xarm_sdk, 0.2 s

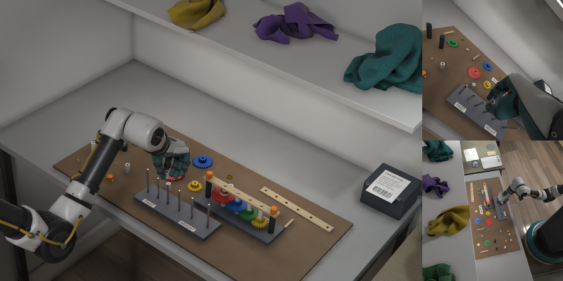R 587 -290 138, 0 0 -100, 100 4 0, 5, tips 15 37 124, 21 57 126, 4 57 125, -12 51 122, -28 53 109. Base. Camera -512 -1112 1263, 68 43 -60, 56 -82 5
arm.set_servo_cartesian([587.0, -289.8, 137.6, 180.0, 0.1, 92.5])
arm.set_gripper_position(44)
arm.move_thumb(15.0, 36.6, 124.4)
arm.move_index(21.0, 56.7, 125.5)
arm.move_middle(3.6, 56.5, 125.1)
arm.move_ring(-12.4, 51.1, 121.8)
arm.move_little(-28.0, 52.8, 109.3)
base.move(0.0, 0.0, 0.0)

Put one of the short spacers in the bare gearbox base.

arm.set_servo_cartesian([591.1, -290.1, 132.7, 179.9, -0.4, 100.5])
arm.set_gripper_position(0)
arm.move_thumb(15.9, 41.0, 123.3)
arm.move_index(20.7, 53.8, 124.6)
arm.move_middle(3.9, 54.5, 124.9)
arm.move_ring(-12.4, 51.0, 121.8)
arm.move_little(-27.9, 52.8, 109.3)
base.move(0.0, -0.1, 0.0)
